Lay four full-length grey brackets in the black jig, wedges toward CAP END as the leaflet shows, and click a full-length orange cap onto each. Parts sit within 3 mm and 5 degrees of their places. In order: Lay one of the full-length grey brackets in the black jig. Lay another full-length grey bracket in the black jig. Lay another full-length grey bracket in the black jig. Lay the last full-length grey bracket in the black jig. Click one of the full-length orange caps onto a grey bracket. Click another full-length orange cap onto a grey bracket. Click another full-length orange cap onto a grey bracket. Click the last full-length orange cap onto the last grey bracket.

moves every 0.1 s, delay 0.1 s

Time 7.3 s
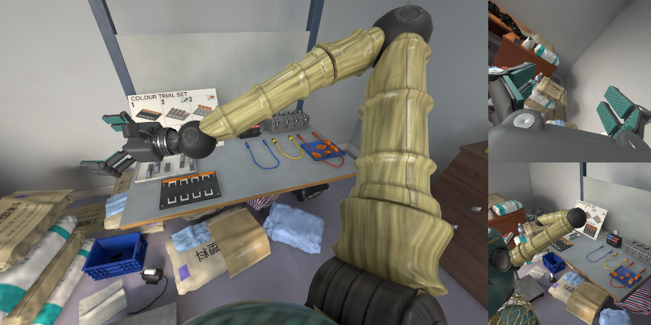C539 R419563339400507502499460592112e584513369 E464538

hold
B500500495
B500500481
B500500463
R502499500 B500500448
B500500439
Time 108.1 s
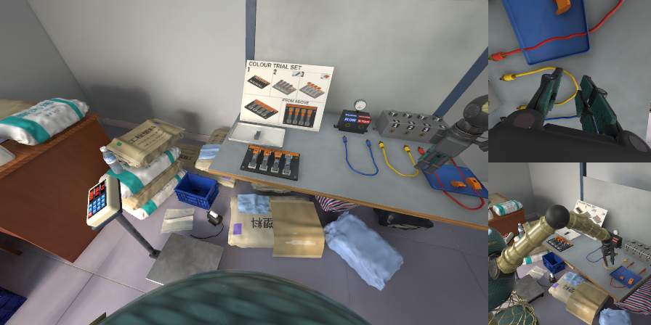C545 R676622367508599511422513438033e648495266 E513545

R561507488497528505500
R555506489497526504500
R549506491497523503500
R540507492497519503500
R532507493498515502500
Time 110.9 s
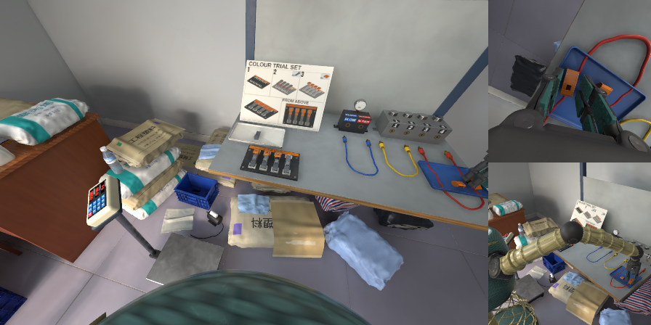C545 R716633360500600500400500497033e658513273 E513545

R499500499500500500467
hold
hold
hold
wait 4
R499495500
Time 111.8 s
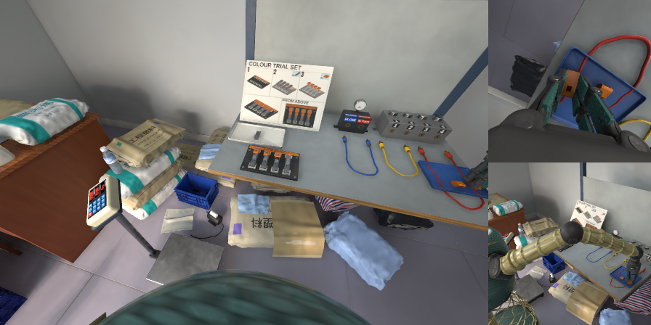C545 R716634359500600500400500497021e658513273 E513545

R499490500500499500500
R496479501500498499500
R493470501500497499500e494485490
R488466502501495499500
R482469503501492499500
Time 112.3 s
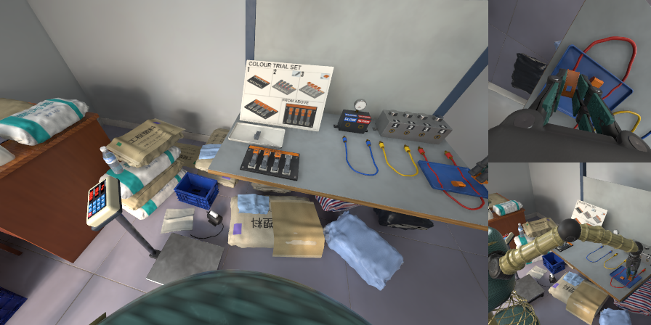C545 R713622360501600501400501492021e656507269 E513545

R474480505501488498500
R466491507502484497500
R458497508503480496500
R452498509503476496500
R445498510503473495500e489483492
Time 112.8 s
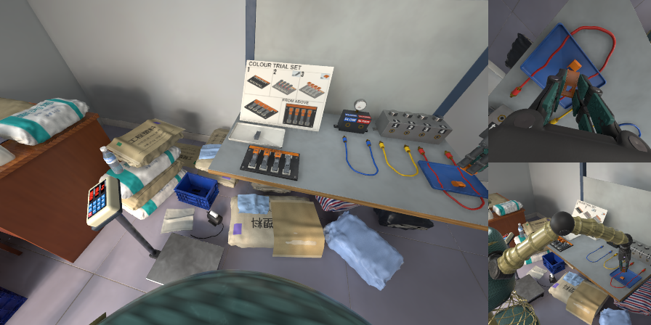C545 R694617364506600506408508461021e649496265 E513545

R439499511503470494500e488484493
R435499513502469494500e486485497
R432499514502468495500
R432499514501468495500
R432499513501467495500
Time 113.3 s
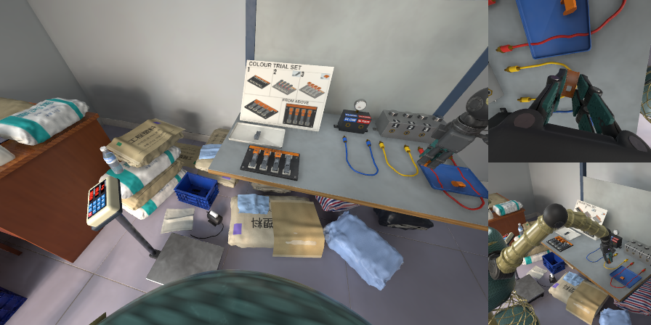C545 R660617370511598515447518418021e641488264 E513545

R432499513500467496500
R432499513499467496500
R432499513498467496500e492500513
R432500513498467497500
R432500513497468498500
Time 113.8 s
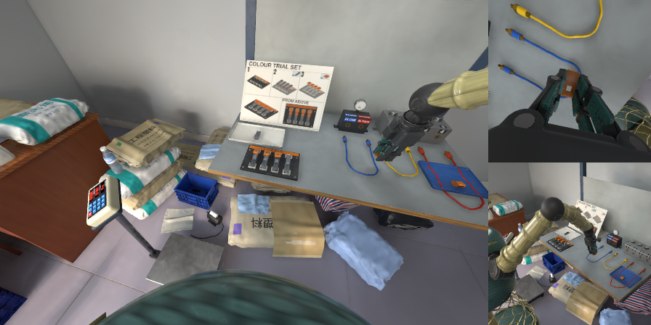C545 R623616376509598519506518402021e634485271 E513545

R433499513496468498500
R433499513495467498500
R433500513495467499500e494512527
R434500513495468499500e493515530
R435500513494469499500
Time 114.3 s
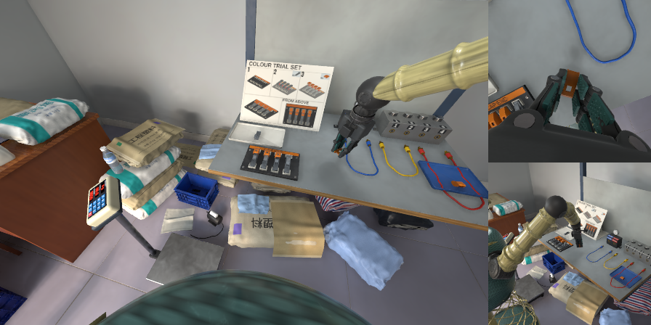C545 R590616382503599514558510419021e629488282 E513545

R439499512494470499500
R442500511494472500500
R450500510494476500500
R457500508495479500500
R466500507496483501500
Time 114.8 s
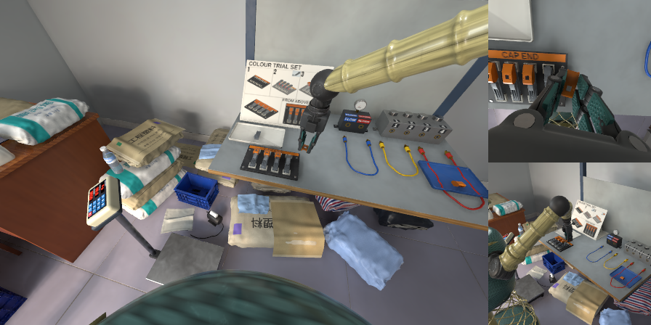C545 R557616387501600503592501461021e619496301 E513545

R474501505497487501500
R482506504498492500500e495510514
R488511502499495500500
R494514501500497500500
R498515501500498500500
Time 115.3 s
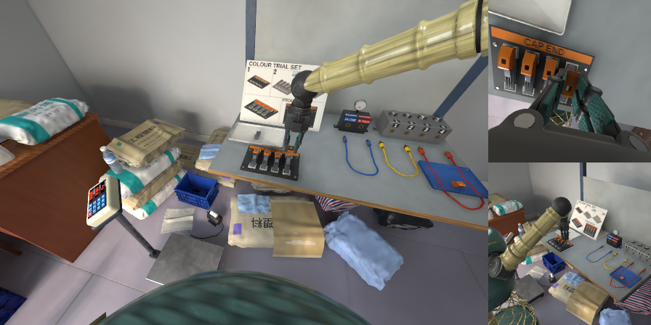C545 R548621389500600500597500475021e615501309 E513545

R499511500
R499506500
R500503500
hold
R500501500
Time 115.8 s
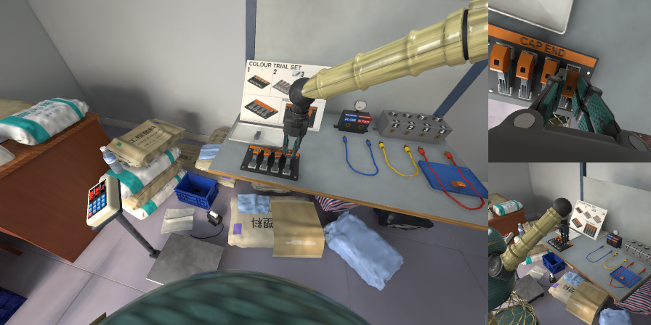C545 R548624389500600500597500476021e615502310 E513545

hold
hold
R500500500
R499501500
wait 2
R500499500
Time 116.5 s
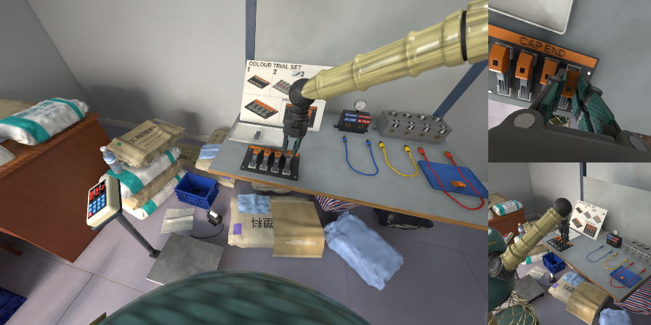C545 R548625389500600500597500476021e615503311 E513545

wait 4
R500500500
hold
hold
R500500500
hold
hold
R500501500
hold
R500503500
R500504500
